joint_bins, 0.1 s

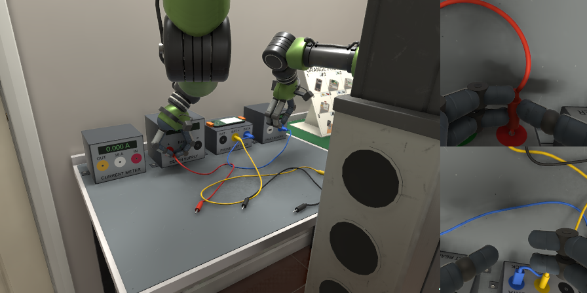R joints -17 -20 112 -40 -87 -88, 364 -208 113, 9 3 -100, -30 95 0, 26, tips 0 -22 130, 12 21 131, -12 21 130. L joints -28 7 73 -38 -100 -63, 450 110 44, 0 6 -100, 1 100 6, 3, tips 0 11 127, 12 -8 130, -12 -10 130. Torso joints 825. Base. Camera -267 402 392, 78 -49 -38, -53 -85 1

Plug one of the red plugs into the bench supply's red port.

128 128 128 128 128 128 53 128 128 128 128 128 128 128 128 128 129 130 125 128 129 128 0 128 128 128 128 129 128 128 128 128 128 128 128 128
